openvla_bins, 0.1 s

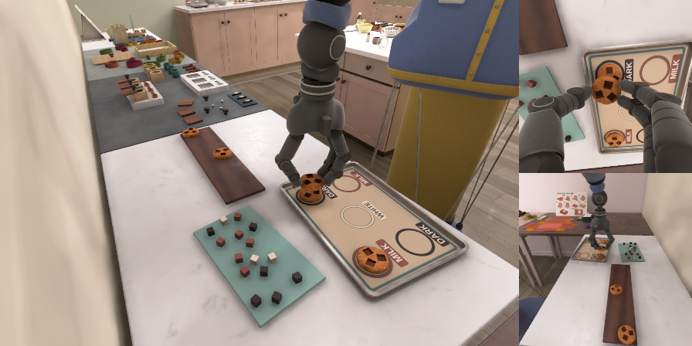R 111 6 614, 4 82 58, 96 -19 19, 44, tips 0 -34 176, 15 33 178, -15 32 178. Camera 1219, -5 -82 -58

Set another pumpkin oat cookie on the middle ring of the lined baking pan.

145 133 120 127 120 122 48 128 128 128 128 128 128 128 128 128
